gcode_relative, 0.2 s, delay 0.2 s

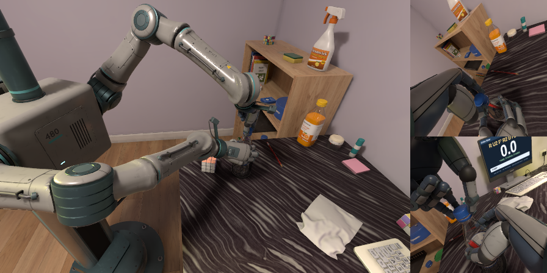R 586 308 142, 14 85 -50, 99 -17 0, 52, tips 17 11 123, 22 75 123, 5 80 124, -12 77 119, -28 72 107. L 585 311 219, 0 0 -100, -16 -99 0, 23, tips 15 -26 122, 24 -63 123, 6 -65 123, -9 -29 71, -16 -30 61. Camera 614 -291 623, -24 76 -60, 95 32 2

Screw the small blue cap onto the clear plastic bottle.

T1 G91 G1 X0.0 Y0.0 Z0.0 A0.0 B0.0 C0.0 S36.7
T2 G91 G1 X0.0 Y0.0 Z0.0 A0.0 B0.1 C-7.9 S8.1
T2 M100 (ring) 0.0 -0.2 -1.1
T2 M100 (little) -0.2 -1.0 -1.4
